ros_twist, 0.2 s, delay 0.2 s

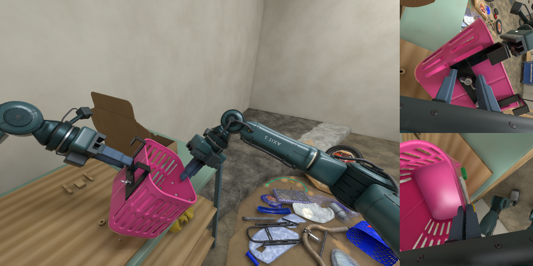R 478 -17 163, -16 67 -72, 16 -70 -69, 2. L 478 142 232, 15 -71 -69, -53 -65 55, 34. Base. Camera 120 -12 503, 87 -12 -48, -13 -99 0

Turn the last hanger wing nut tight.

right_twist: {linear: {x: 0.000, y: 0.000, z: 0.000}, angular: {x: 0.00, y: 0.00, z: 0.00}}
right_gripper: {position: 0.000}
left_twist: {linear: {x: 0.007, y: 0.054, z: -0.051}, angular: {x: -0.07, y: 0.14, z: 0.15}}
left_gripper: {position: 0.034}
cmd_vel: {linear: {x: 0.000, y: 0.000}, angular: {z: 0.00}}
